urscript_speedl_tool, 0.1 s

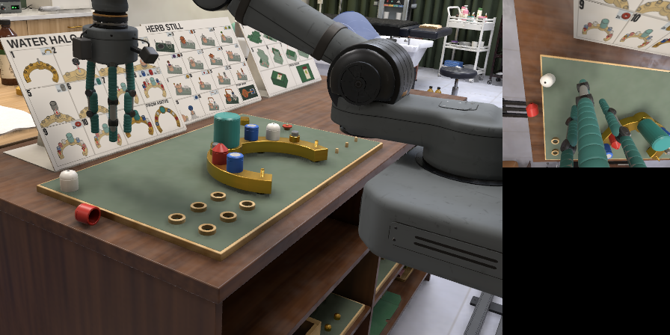R -264 313 1027, -4 100 1, -29 -2 96, 57. Base. Camera 426, 1 35 94, 100 -4 0

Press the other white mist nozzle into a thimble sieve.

speedl(in_tool([0.000, 0.000, 0.000, 0.00, 0.00, 0.00]), a=5)
rq_move(141)
set_base([-0.009, 0.250, -0.01])
